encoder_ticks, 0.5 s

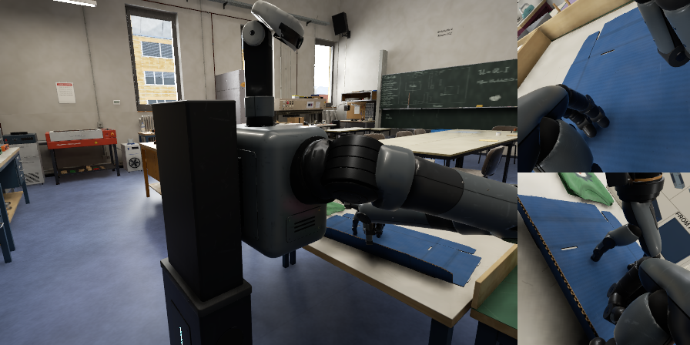R joints 57 56 -83 124 30 -54 64, 485 -14 853, -1 1 -100, 83 56 0, 3, tips 19 20 108, 24 36 73, 6 44 75, -13 40 67. L joints 41 43 -54 98 51 -52 11, 601 66 819, 1 1 -100, -69 72 0, 66, tips 14 -6 124, 27 -89 125, 6 -89 124, -16 -89 121. Torso joints 637. Base. Camera -327 -502 1292, 58 79 -22, 80 -59 -2
2692,2684,1109,3461,2385,1433,2772,3,19,20,108,24,36,73,6,44,75,-13,40,67,2511,2538,1430,3167,2624,1459,2169,66,14,-6,124,27,-89,125,6,-89,124,-16,-89,121,637,0,0,2048

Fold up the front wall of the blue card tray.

2700,2658,1110,3394,2410,1465,2742,1,17,22,107,24,35,73,6,44,75,-13,40,66,2508,2533,1425,3158,2627,1462,2166,66,16,-6,124,27,-88,125,6,-88,124,-17,-89,121,636,0,0,2048
